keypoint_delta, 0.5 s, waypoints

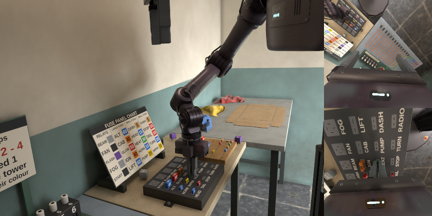R 85 447 833, -1 100 0, 88 1 -48, 4. L -3 -18 535, 0 100 0, 16 0 -99, 110. Base. Camera 498, -1 24 97, 100 5 0

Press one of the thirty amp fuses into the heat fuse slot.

R499501500505500499497500503 L499501500 B500500500
